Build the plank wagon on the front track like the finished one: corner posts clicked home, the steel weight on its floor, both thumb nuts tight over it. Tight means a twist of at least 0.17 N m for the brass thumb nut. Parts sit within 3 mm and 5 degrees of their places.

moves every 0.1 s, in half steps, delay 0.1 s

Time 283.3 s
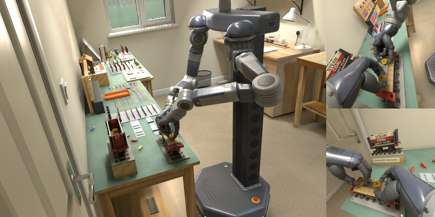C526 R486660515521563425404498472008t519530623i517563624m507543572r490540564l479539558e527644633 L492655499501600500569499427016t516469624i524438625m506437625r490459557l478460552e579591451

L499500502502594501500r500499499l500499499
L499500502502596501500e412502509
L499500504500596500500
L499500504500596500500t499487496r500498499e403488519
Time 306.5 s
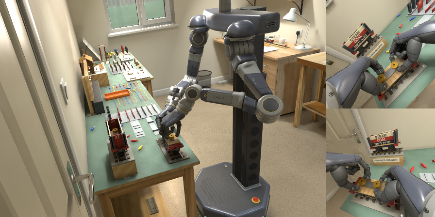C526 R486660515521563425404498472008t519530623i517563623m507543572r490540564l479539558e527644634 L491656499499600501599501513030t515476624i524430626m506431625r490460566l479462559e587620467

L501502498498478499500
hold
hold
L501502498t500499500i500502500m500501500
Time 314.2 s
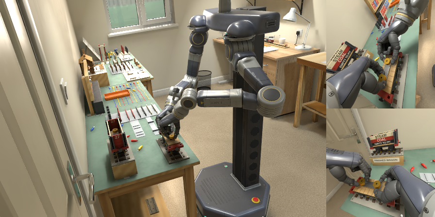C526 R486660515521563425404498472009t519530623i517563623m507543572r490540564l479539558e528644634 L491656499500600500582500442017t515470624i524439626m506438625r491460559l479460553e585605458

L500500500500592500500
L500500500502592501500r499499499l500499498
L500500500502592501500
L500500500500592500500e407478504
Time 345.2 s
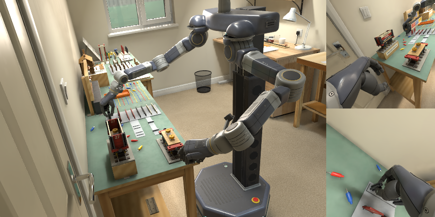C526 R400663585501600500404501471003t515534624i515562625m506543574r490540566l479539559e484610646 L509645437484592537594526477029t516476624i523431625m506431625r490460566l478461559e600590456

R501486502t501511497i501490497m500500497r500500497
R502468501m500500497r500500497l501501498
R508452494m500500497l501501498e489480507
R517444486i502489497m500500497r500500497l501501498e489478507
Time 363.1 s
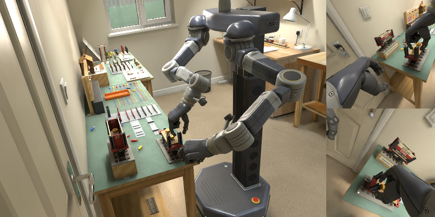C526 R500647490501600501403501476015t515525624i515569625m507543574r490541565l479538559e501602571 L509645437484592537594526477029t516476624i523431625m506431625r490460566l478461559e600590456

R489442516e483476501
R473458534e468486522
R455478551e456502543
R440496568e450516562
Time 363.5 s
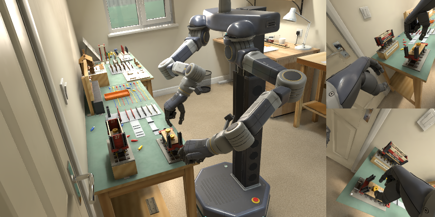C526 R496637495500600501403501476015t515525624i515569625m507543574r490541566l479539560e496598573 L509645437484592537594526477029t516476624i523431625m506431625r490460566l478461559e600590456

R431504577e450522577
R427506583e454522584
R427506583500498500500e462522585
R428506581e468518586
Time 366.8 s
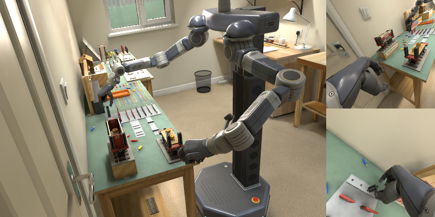C526 R394656604500600500404500471015t515525624i515569625m507543574r490541566l479539560e486608654 L509645437484592537594526477029t516476624i523431625m506431625r490460566l478461559e600590456

R502532501e498504493
R502526501
R501514502
hold
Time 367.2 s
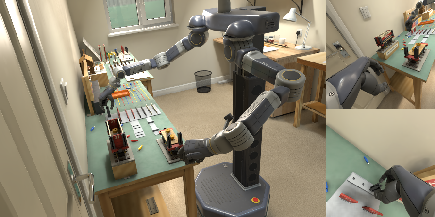C526 R394662604500600500404500471015t515525624i515569625m507543574r490541566l479539560e486609654 L509645437484592537594526477029t516476624i523431625m506431625r490460566l478461559e600590456

R501500502
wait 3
Rt500504500i500496500
hold
Ri500496500
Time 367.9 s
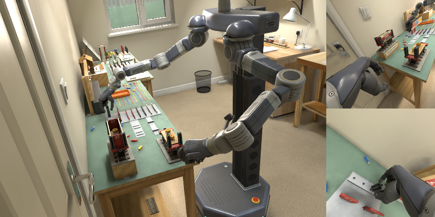C526 R394663604500600500404500471014t515526624i515568625m507543574r490541566l479539560e486609653 L509645437484592537594526477029t516476624i523431625m506431625r490460566l478461559e600590456

Rt500503500i500496500
Rt500503500i500496500
Ri500496500
Rt500503500i500496500
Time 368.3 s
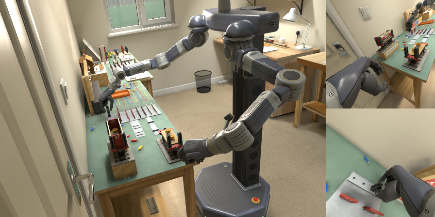C526 R394663604500600500404500471007t515531624i515563625m507543574r490541566l479539560e486609653 L509645437484592537594526477029t516476624i523431625m506431625r490460566l478461559e600590456

Rt500503500i501496500
Rt500501500i500497500
Rt501503499i501495498m499500499l500500499
Rt501509497i501490496m500500497r500500497l500500497
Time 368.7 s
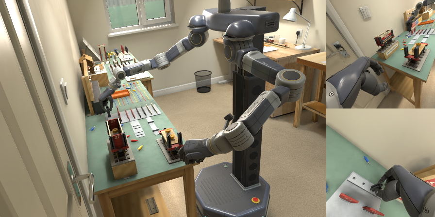C526 R394663604500600500404500471005t515532624i516560626m507543574r490541566l479539560e486609653 L509645437484592537594526477029t516476624i523431625m506431625r490460566l478461559e600590456

Rt501514496i502487495
R501490502i502489496m500500497r500500497l501500497
R501474502i502489496m500500497r500500497l501501498
R507454498i502488496m500500497l501501498
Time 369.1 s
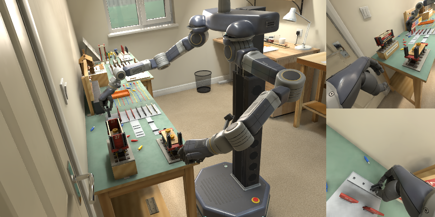C526 R394662604500600500404500471003t515533624i516558625m507544571r490540563l479539557e486609653 L509645437484592537594526477029t516476624i523431625m506431625r490460566l478461559e600590456

R513436491m500500497r500500497l500500498
R525434478t502513496m500500497r500500497l500500498
R542448463
R558466446501500498500m500500497r500501497l500501498e499496502
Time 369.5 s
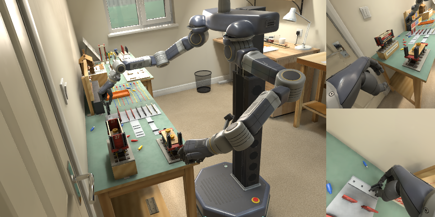C526 R397650602500600499404500472003t515533624i516559625m507544568r490540560l479540554e485606656 L509645437484592537594526477029t516476624i523431625m506431625r490460566l478461559e600590456

R569482435e499502498
R576488429m500500497l500501498e501510490
R578490427e499514483
R578490427m500501498r499501499l500501499e494510477
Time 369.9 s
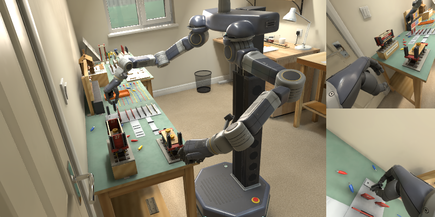C526 R411645588500600500404500472003t515533624i516559625m507544565r491541557l479541552e486608656 L509645437484592537594526477029t516476624i523431625m506431625r490460566l478461559e600590456

R578490429e492508471
R576490429e489506466
R576490429500500500500e485506458
R576490429e485504454
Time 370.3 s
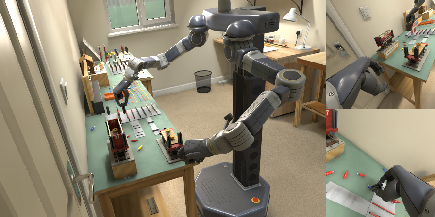C526 R428643572500600500404500472003t515533624i516559625m507545563r490542556l478542551e485610650 L509645437484592537594526477029t516476624i523431625m506431625r490460566l478461559e600590456

R578490429e484500447
R578490429e484498441
R578490429e484498435
R576488429e486496429
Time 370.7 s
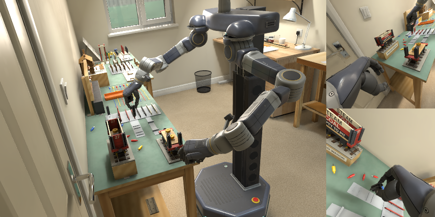C526 R444641555500600500404500472003t515533624i516559625m507545563r490542556l478542551e481610639 L509645437484592537594526477029t516476624i523431625m506431625r490460566l478461559e600590456

R576488429e489494424
R575488431500502500500e495492419
R577490431e500492416
R574492433e504492418
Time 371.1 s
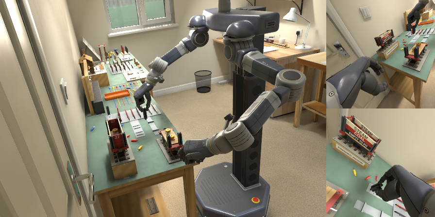C526 R461639539500600500404500473003t515533624i516559625m507545563r490542556l478542551e479609622 L509645437484592537594526477029t516476624i523431625m506431625r490460566l478461559e600590456

R566494438e508492423
R554506451e511496441
R537526467
R522538484
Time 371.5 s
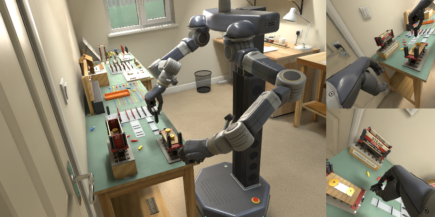C526 R475638525500600500404500473003t515533624i516559625m507545563r490542556l478542551e481607606 L509645437484592537594526477029t516476624i523431625m506431625r490460566l478461559e600590456

R510536495
R502526501
hold
hold
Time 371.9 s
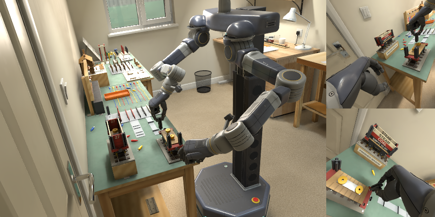C526 R478646522500600500404500473003t515533624i516559625m507545563r490542556l478542551e483611604 L509645437484592537594526477029t516476624i523431625m506431625r490460566l478461559e600590456

hold
R501502504498502499500
R501506504498504499500
R501508504500504500500
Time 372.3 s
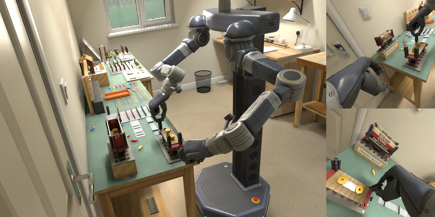C526 R478647523500600499404500474003t515533624i516559625m507545563r490542556l478542551e483611605 L509645437484592537594526477029t516476624i523431625m506431625r490460566l478461559e600590456

R501510504500504500500
R501514502
R501514502
hold
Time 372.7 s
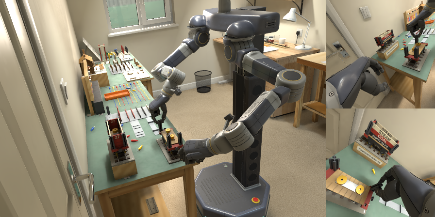C526 R477649523500600499403500476003t515533624i516559625m507545563r490542556l478542551e484612605 L509645437484592537594526477029t516476624i523431625m506431625r490460566l478461559e600590456

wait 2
Rt501507498i501494498
Rt499500500i500499500
Rt500498500i500501500
Rt500497500i500503500
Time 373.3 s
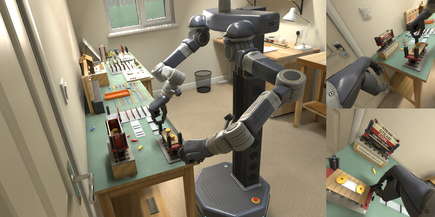C526 R477650523500600499403500476004t515533624i516559625m507545563r490542556l478542551e484613605 L509645437484592537594526477029t516476624i523431625m506431625r490460566l478461559e600590456

Rt501497500i500504500
Rt500494500i499507500m500500502r500499502l500499501
Rt500496500m500497504r500497503l501498505
Rt500497500m500500505r500499506l500499503
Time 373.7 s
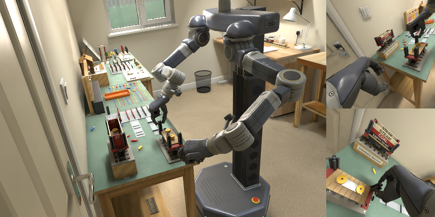C526 R477650523500600499403500476010t515529624i516564625m507545563r490542556l478542551e484613605 L509645437484592537594526477029t516476624i523431625m506431625r490460566l478461559e600590456

Ri500502500m500500504l501499505
Rm500500503r500500503l500499504
Rm499500506r500500502
R501498502r500500502l500499502
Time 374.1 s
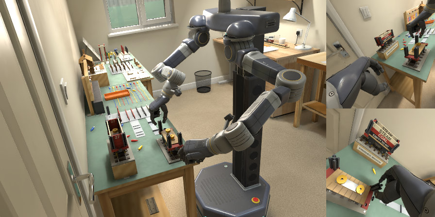C526 R477650523500600499403500476015t515526624i515568625m507544568r490540562l478540557e484613605 L509645437484592537594526477029t516476624i523431625m506431625r490460566l478461559e600590456

R501488502m500500504r500500502
R501470502m500500502r500500502l501500501
R498456506r500500502e488476492
R495444509
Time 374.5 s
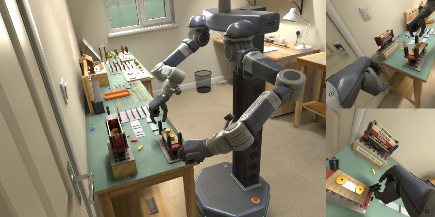C526 R477647523500600499403500476015t515526624i515568625m506543574r490540565l478539559e484612605 L509645437484592537594526477029t516476624i523431625m506431625r490460566l478461559e600590456

R483448522
R468468536
R452486555
R440500570500498500500e488504574
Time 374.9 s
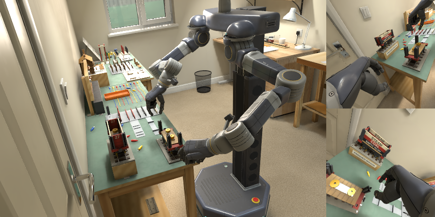C526 R473637527500600499403500476015t515526624i515568625m506543574r490540566l479539559e481608608 L509645437484592537594526477029t516476624i523431625m506431625r490460566l478461559e600590456

R431506577e492504583
R429508577e498506583
R429508577500498500500e506506579
R431506577e511506576
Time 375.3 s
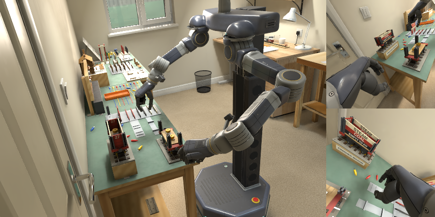C526 R459638543500600499403500475015t515526624i515568625m506543574r490540566l479539559e479609625 L509645437484592537594526477029t516476624i523431625m506431625r490460566l478461559e600590456

R431506577e512504570
R428508579e514502565
R428508579e516498559
R429506577500498500500
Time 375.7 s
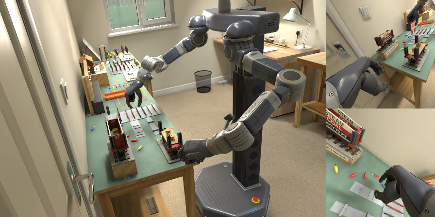C526 R443640559501600500403501474015t515526624i515568625m506543574r490540566l479539559e482610642 L509645437484592537594526477029t516476624i523431625m506431625r490460566l478461559e600590456

R429506577
R429506577
R429506577e512492537
R428506579499498502500e509486534
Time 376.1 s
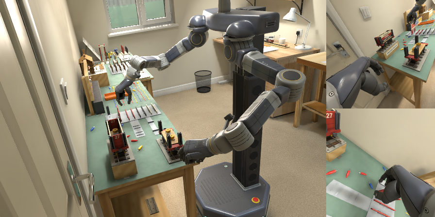C526 R427642576501600500404501473015t515526624i515568625m506543574r490540566l479539559e486610652 L509645437484592537594526477029t516476624i523431625m506431625r490460566l478461559e600590456

R428506579e507488527
R431508577e503488518
R431508577e498486512
R429506577e496484507
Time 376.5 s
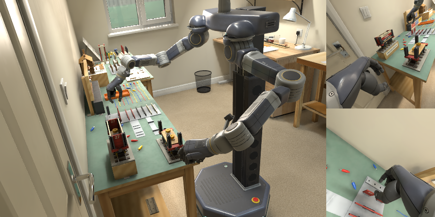C526 R411644593501600500404501472015t515526624i515568625m506543574r490540566l479539559e487607658 L509645437484592537594526477029t516476624i523431625m506431625r490460566l478461559e600590456

R432508574501498502500e491484502
R438510569e489484497
R452522555
R468538536500500500500
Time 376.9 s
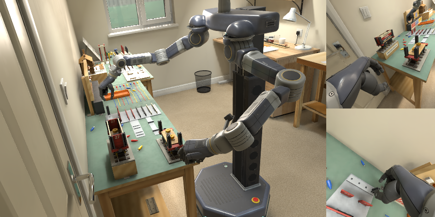C526 R396646609500600500404501471015t515526624i515568625m506543574r490540566l479539559e486604659 L509645437484592537594526477029t516476624i523431625m506431625r490460566l478461559e600590456

R484544520
R495538509
R501526502
hold
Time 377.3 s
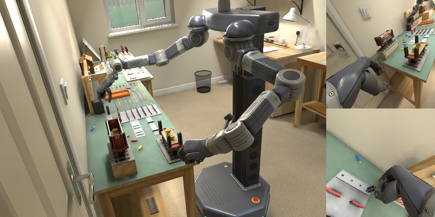C526 R391654614501600500404501471015t515526624i515568625m506543574r490540566l479539559e486605657 L509645437484592537594526477029t516476624i523431625m506431625r490460566l478461559e600590456

hold
hold
R504514501
R504530501
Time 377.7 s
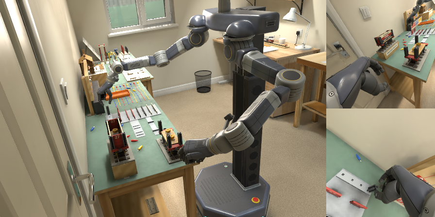C526 R391656614501600500404501471015t515526624i515568625m506543574r490540566l479539559e486606657 L509645437484592537594526477029t516476624i523431625m506431625r490460566l478461559e600590456

R504534501
R504526501
R501514502499500502500
hold
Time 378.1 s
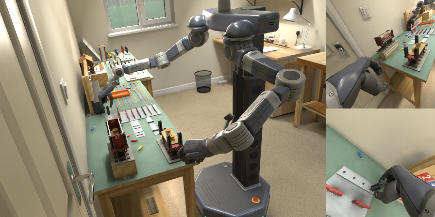C526 R391662614501600500404501471015t515526624i515568625m506543574r490540566l479539559e487609655 L509645437484592537594526477029t516476624i523431625m506431625r490460566l478461559e600590456

hold
hold
Rt500503500i500496500
Rt500504500
Rt500504500i500495500
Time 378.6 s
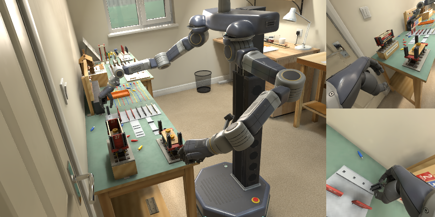C526 R391663614500600500404500471014t515526624i515568625m506543574r490540566l479539559e487609655 L509645437484592537594526477029t516476624i523431625m506431625r490460566l478461559e600590456

Rt500504500i500495500
Rt500503500i500495500
Rt499503500i500495500
Rt500503500i501495500
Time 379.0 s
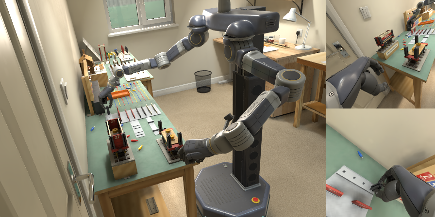C526 R391663614500600500404500471006t515531624i516562626m506543574r490540566l479539559e487609655 L509645437484592537594526477029t516476624i523431625m506431625r490460566l478461559e600590456

Rt500499500i500498500
Rt501505499i501494498m500500499r500500499
Rt501510497i501490496m500500497r500500497l500500498
R502498501t501515495i502487495
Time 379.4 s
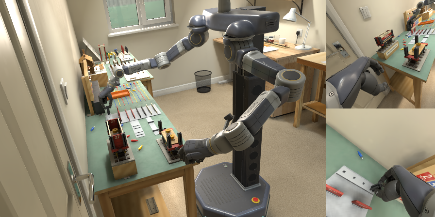C526 R391663614500600500404500471005t515531624i516559626m506543574r490540566l479539559e487609655 L509645437484592537594526477029t516476624i523431625m506431625r490460566l478461559e600590456

R502482501m500500497r500500497l501500497
R504462501t501515496m500500497r500500497e493482510
R509438497t501514496i502487496m500500497l501501497
R517424486m500500497r500500497
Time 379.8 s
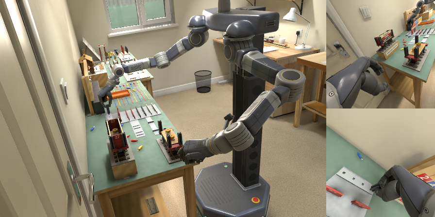C526 R391659614500600500404500471003t515533624i516558625m506544570r490540562l479539556e487608657 L509645437484592537594526477029t516476624i523431625m506431625r490460566l478461559e600590456

R535428473
R552444457t502513496m500500497r500501497l500500498
R567466443e507502511
R578484434e509510505
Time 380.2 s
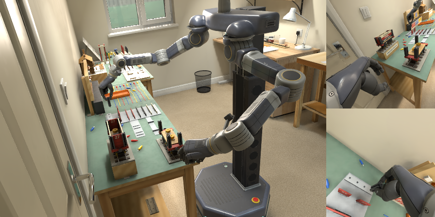C526 R398644608499600500404500471003t515533624i516558626m506544567r490540559l479540554e487605660 L509645437484592537594526477029t516476624i523431625m506431625r490460566l478461559e600590456

R583492431m500500497r500501498l500501498e507516496
R584494429e503518489
R582494428e499516483
R581494430m500501499r499501499l500501499e494512477
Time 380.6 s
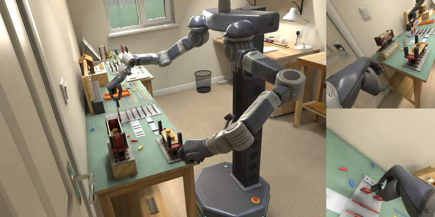C526 R416642592499600500404499471003t515533624i516558626m506544564r490541557l479541552e489608660 L509645437484592537594526477029t516476624i523431625m506431625r490460566l478461559e600590456

R583494431e492510472
R583494431e488510465
R581494430499502498500e483508457
R581494430e481506451
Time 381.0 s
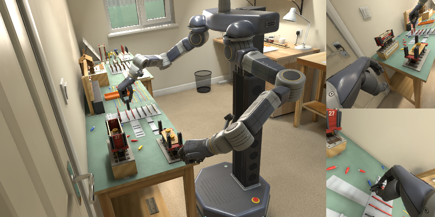C526 R434641576499600500404499471003t515533624i516558626m506545563r490542556l478542551e488611655 L509645437484592537594526477029t516476624i523431625m506431625r490460566l478461559e600590456

R581494430500500500500e481504444
R583494431e481502438
R583492431e481502432
R583494431e483500424
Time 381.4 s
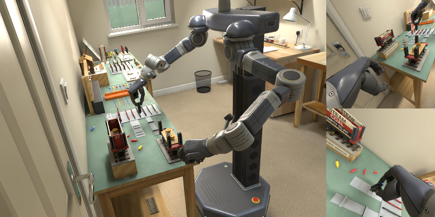C526 R451639560500600500404500472003t515533624i516558626m506545563r490542556l478542551e484612643 L509645437484592537594526477029t516476624i523431625m506431625r490460566l478461559e600590456

R581494430e485498416
R581492430e491496412
R581492430e496494407
R581494432500502500500e503492405
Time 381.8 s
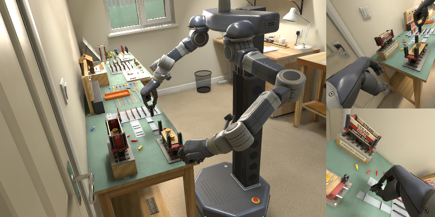C526 R469638544500600500404500472003t515533624i516558626m506545563r490542556l478542551e481612625 L509645437484592537594526477029t516476624i523431625m506431625r490460566l478461559e600590456

R575496437e510492409
R569500443e515494421
R552518459
R533536474
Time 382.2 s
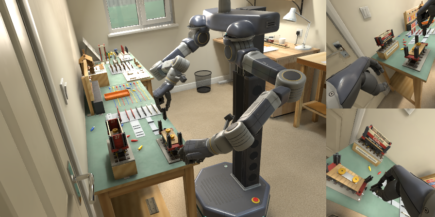C526 R486637530500600500404500473003t515533624i516558626m506545563r490542556l478542551e483611606 L509645437484592537594526477029t516476624i523431625m506431625r490460566l478461559e600590456

R516540490
R506532500
R501518502
R501506502
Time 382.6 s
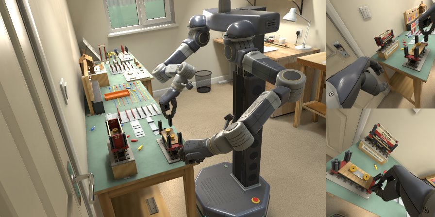C526 R490645526500600500404500473003t515533624i516558626m506545563r490542556l478542551e486614603 L509645437484592537594526477029t516476624i523431625m506431625r490460566l478461559e600590456

hold
hold
R501502504498502501500
R501508504
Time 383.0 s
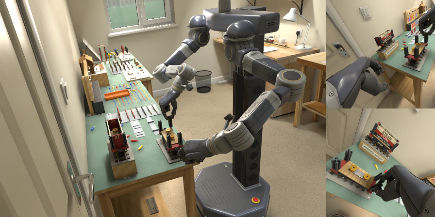C526 R490646526500600500404500473003t515533624i516558626m506545563r490542556l478542551e486614603 L509645437484592537594526477029t516476624i523431625m506431625r490460566l478461559e600590456

R501516504499502502500
R499518502
R501510502
R501502502
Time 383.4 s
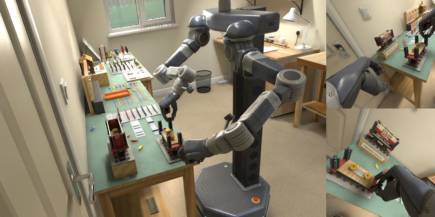C526 R490649526499600500403499474003t515533624i516558626m506545563r490542556l478542551e487616604 L509645437484592537594526477029t516476624i523431625m506431625r490460566l478461559e600590456

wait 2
Rt501507498i501493498
Rt501500500i500499500
Rt500498500i500501500
Rt500497500i500503500
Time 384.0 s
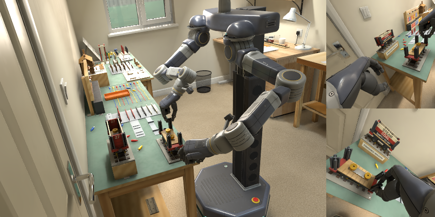C526 R490650526499600500403499474004t516533624i516559626m506545563r490542556l478542551e487616604 L509645437484592537594526477029t516476624i523431625m506431625r490460566l478461559e600590456

Rt500497500i500504500
Rt500493500i499509500m500500502r500499502l500499501
Rt499495500m500501504r500498506l501497503
Ri500505499m500500505r500499505l500499504
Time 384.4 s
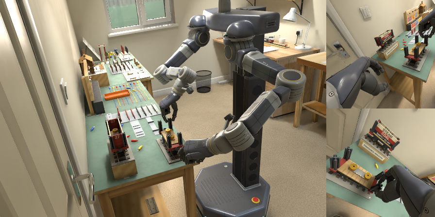C526 R490650526499600500403499474011t516528624i515564626m506545563r490542556l478542551e487616604 L509645437484592537594526477029t516476624i523431625m506431625r490460566l478461559e600590456

Rm500497506l500499503
Rm500497505r500500502l500501504
Rm500499504r500500502l501499504
R501498502m500501503l501499504
